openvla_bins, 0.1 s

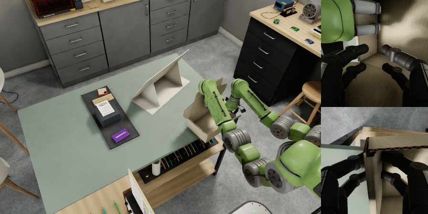R 423 58 1543, -6 69 73, -79 41 -46, 16, tips 18 -16 144, 18 16 144, -18 17 144, -18 -16 143. L 332 -8 1473, 36 37 85, -71 71 -1, 20, tips 18 18 147, 18 -18 147, -18 -22 147, -18 22 147. Base. Camera 2075, 1 -67 -75

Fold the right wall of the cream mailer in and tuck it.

128 128 129 125 124 132 0 128 128 128 128 128 128 128 128 128 128 128 128 136 123 135 132 132 124 22 128 127 128 128 129 128 128 129 128 128 127 128 128 128 128
